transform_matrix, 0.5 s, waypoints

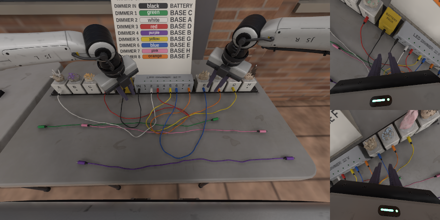R 573 -212 116, 28 0 -96, -56 -81 -16, 26. L 525 154 114, 30 1 -95, 65 -73 20, 26. Base. Head 0 53. Camera 144 0 505, 61 0 -79, 0 -100 0
right matrix: 0.778 -0.564 0.275 0.573 -0.588 -0.809 0.004 -0.212 0.221 -0.165 -0.961 0.116; gripper: 0.026
left matrix: 0.695 0.654 0.299 0.525 0.683 -0.730 0.010 0.154 0.225 0.198 -0.954 0.114; gripper: 0.026
base: 0.000 0.000 0.000
head: 0.001 0.919

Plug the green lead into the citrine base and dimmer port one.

right matrix: 0.442 -0.878 0.186 0.521 -0.851 -0.476 -0.224 -0.200 0.285 -0.060 -0.957 0.110
left matrix: 0.299 0.942 0.150 0.473 0.923 -0.325 0.203 0.344 0.240 0.077 -0.968 0.111
head: 0.004 0.919
